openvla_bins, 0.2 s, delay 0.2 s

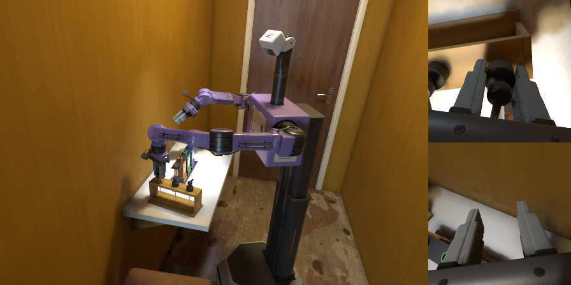R -212 -125 1646, -76 65 -2, -36 -41 84, 40. L -256 149 1369, -5 91 42, -73 -32 60, 32. Base. Camera 879, 5 -90 -43

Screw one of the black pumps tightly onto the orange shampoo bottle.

128 128 128 128 128 128 109 130 101 117 128 130 129 4 128 128 128
